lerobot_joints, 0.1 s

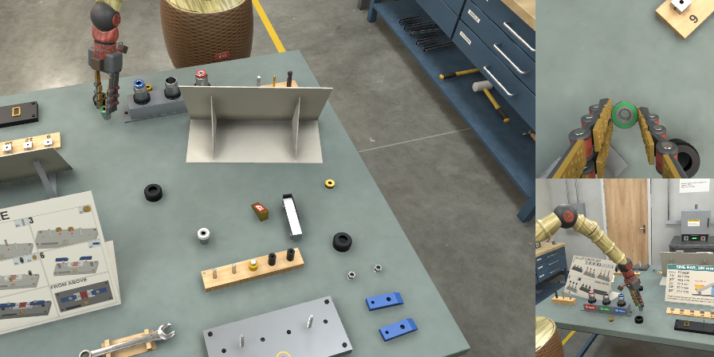R joints 46 19 35 85 0 21 0, 502 -482 69, 23 -24 -94, -71 -70 0, 31. Torso joints 261. Base. Camera 1791 -471 1146, -59 26 -76, 36 93 4
{"j1.pos": 45.6, "j2.pos": 18.8, "j3.pos": 35.3, "j4.pos": 85.3, "j5.pos": -0.1, "j6.pos": 21.2, "j7.pos": -0.2, "grip.pos": 24, "t1.pos": 261.1, "forward.pos": 0.0, "left.pos": 0.0, "turn_left.pos": 0.0}

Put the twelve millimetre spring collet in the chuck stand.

{"j1.pos": 45.6, "j2.pos": 17.6, "j3.pos": 34.6, "j4.pos": 85.7, "j5.pos": -0.2, "j6.pos": 22.8, "j7.pos": -0.1, "grip.pos": 16, "t1.pos": 261.2, "forward.pos": 0.0, "left.pos": 0.0, "turn_left.pos": 0.0}
